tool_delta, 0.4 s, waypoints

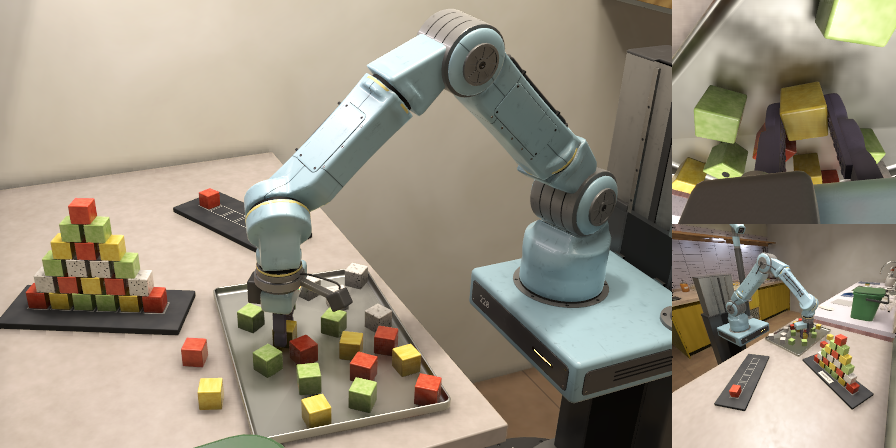R -80 634 907, -1 100 0, 19 0 98, 30. Base. Camera 1543, 0 45 89, 100 0 0

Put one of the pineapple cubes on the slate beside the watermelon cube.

R516525454500500506499
